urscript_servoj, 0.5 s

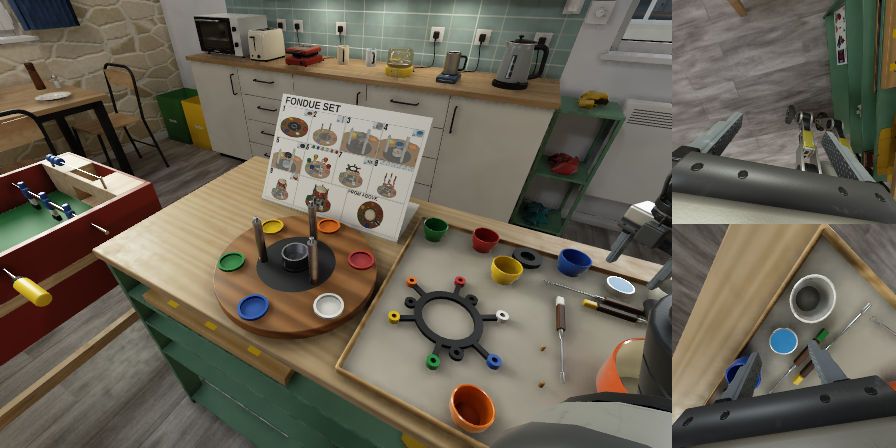R joints 69 98 -106 42 -59 68 42, 143 -766 69, 0 0 -100, -97 24 0, 65. L joints 117 78 -94 121 -73 106 -135, 330 329 287, 0 0 -100, 0 -100 0, 110. Torso joints 440. Base. Head -34 37. Camera 112 -49 507, 66 -45 -61, -56 -83 0
servoj([1.2044, 1.7035, -1.8551, 0.7399, -1.0276, 1.1925, 0.7377]) # right
rq_move(105) # right
servoj([2.0413, 1.3680, -1.6360, 2.1100, -1.2786, 1.8567, -2.3582]) # left
rq_move(0) # left
set_torso([0.440])
set_base([0.000, 0.000, 0.0000])
set_head([-0.5990, 0.6507])

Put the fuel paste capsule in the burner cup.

servoj([1.1953, 1.6849, -1.8944, 0.7186, -0.9838, 1.1698, 0.7206]) # right
set_base([0.000, 0.000, 0.0004])
